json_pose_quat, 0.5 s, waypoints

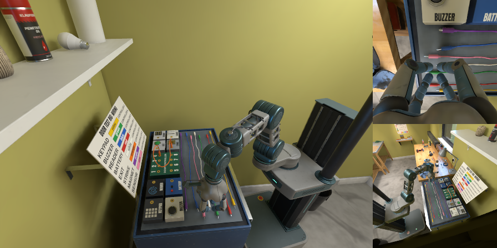R 597 206 1029, 1 0 -100, -81 -59 -1, 20, tips 0 -19 157, 20 0 157, 0 20 157, -20 0 158. Base. Camera 771 561 1676, -19 -81 -55, -97 23 -1
{"arm": {"position": [0.597, 0.206, 1.029], "rotation": [0.003, -0.892, 0.453, -0.003], "gripper": 0.020, "thumb": [0.000, -0.019, 0.157], "index": [0.020, 0.000, 0.157], "middle": [0.000, 0.020, 0.157], "ring": [-0.020, 0.000, 0.158]}, "base": [0.000, 0.000, 0.000]}

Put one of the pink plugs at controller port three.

{"arm": {"position": [0.622, 0.207, 0.997], "gripper": 0.021, "index": [0.020, 0.000, 0.158]}}
